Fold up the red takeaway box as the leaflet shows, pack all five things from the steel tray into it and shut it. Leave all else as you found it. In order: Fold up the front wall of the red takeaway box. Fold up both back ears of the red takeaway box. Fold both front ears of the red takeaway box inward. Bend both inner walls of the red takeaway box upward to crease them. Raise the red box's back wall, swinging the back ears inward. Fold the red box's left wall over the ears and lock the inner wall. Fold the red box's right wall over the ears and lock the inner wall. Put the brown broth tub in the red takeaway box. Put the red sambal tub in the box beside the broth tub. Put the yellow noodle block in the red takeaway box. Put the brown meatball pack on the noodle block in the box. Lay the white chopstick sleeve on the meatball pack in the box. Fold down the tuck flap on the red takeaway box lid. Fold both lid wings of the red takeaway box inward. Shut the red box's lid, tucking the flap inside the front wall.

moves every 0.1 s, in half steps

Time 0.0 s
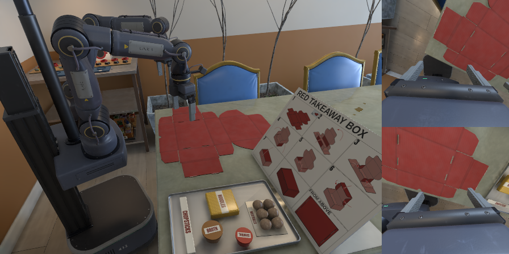C532 R489601437500600500553500415110e417524411 L465590512500600500554500416110e389529528

R498498501 L497498499
R498494501 L497494499
R497484499e500486500 L498484501e500486500
R496470501e500468500 L498470501e500470500
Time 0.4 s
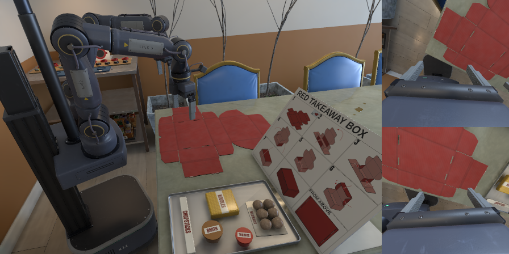C532 R489599437499600500553500415110e417523411 L465588512500600500554500416110e389528527

R496456501e500458500 L496458501e500458500
R498448501e500458500 L496450501e500458500
R498448501e500458500 L498448501e500458500
R498452501e500458500 L498452501e502460499
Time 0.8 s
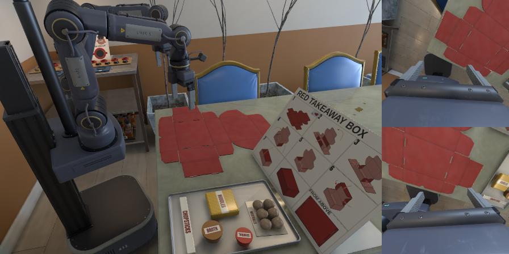C532 R489589438500600500553500415110e417514411 L465579512500600500554500416110e388519527

R497456499e500458500 L497456499e500458500
R497458499e500458500 L497460499e500458500
R496458501e500460500 L497458502e500460500
R497460502e500460500 L497460502e501460502
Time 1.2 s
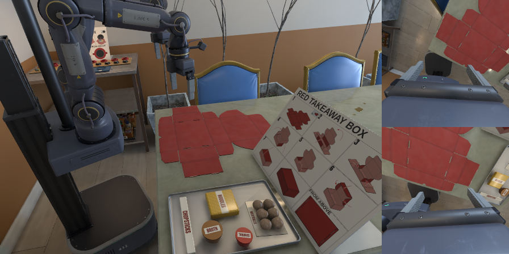C532 R489579438500600500553500415110e417504411 L465568512500600500554500416110e389510527

R498458501e501460502 L497458499e501460502
R498458501e503458501 L497458499e500458500
R497462499e501458502 L497462499e500460500
R497468499e503458501 L497468502e500458500
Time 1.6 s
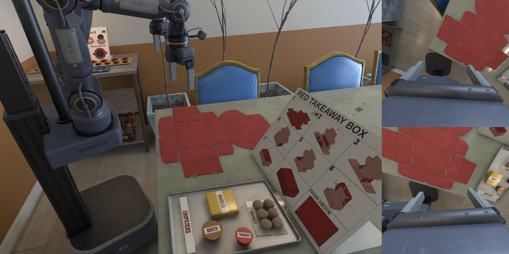C532 R489570437500600500553500415110e417495411 L465560511500600500554500416110e389501527

R496480501e503472501 L497480502e501472502
hold
hold
R498496501
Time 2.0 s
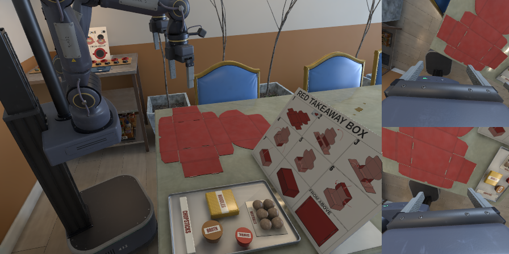C532 R489569437499600500553500415110e417492411 L465558512500600500554500416110e389497528

hold
hold
B500498497
B498490486
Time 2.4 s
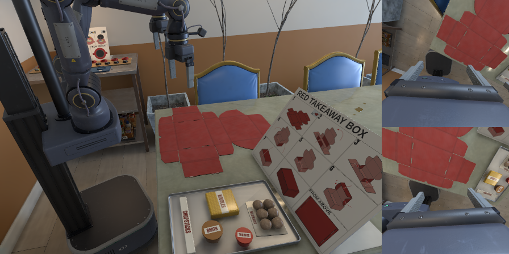C532 R489569436500600500553500415110e417492411 L466558511500600500553500415110e389497527

B495478471
B492467456
B490459445
B488453437
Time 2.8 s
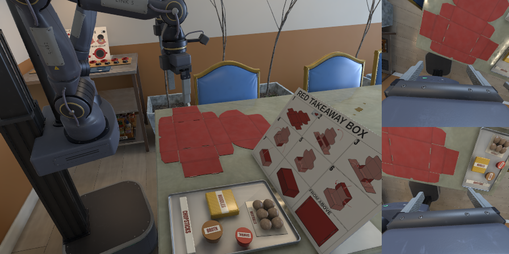C532 R487569403500600500540500408110e413492392 L475558480500600500540500409110e400497511

B487450432
B487449431
B488452435
B489459444
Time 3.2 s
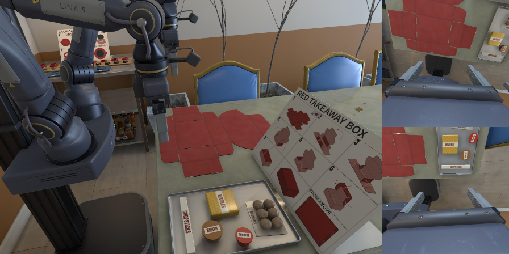C532 R479569363500600500523500403110e403492361 L481558440500600500523500403110e413497481

B492468457
B495479471
B498491487
hold
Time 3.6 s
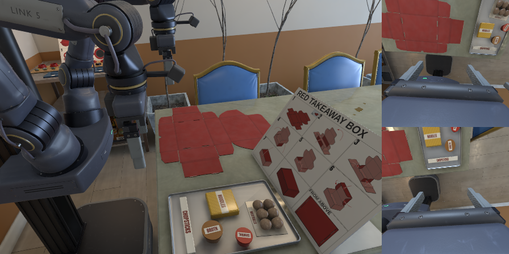C532 R471569343500600500514500401110e395492348 L481558420500600500514500401110e417497467

hold
hold
hold
hold
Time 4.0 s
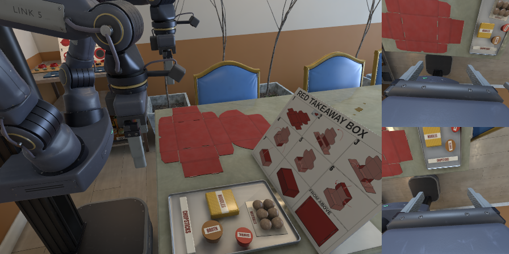C532 R472569343500600500514500401110e396492348 L481558420500600500514500401110e417497466

hold
hold
R516520552503482493460 L490524521502518499500
R534544600504464485460 L482550541503534498500
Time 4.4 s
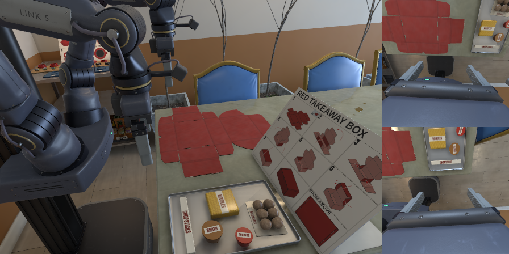C532 R473571347501600501519501402110e396492348 L480560422500600501509501400110e417497468

R542552622506456481460 L478560554503542498500
R541548617508458483500 L480556552503540498500
R541552620508458483460 L481558550503540498500
R542552622506456481460 L481558550503542498500
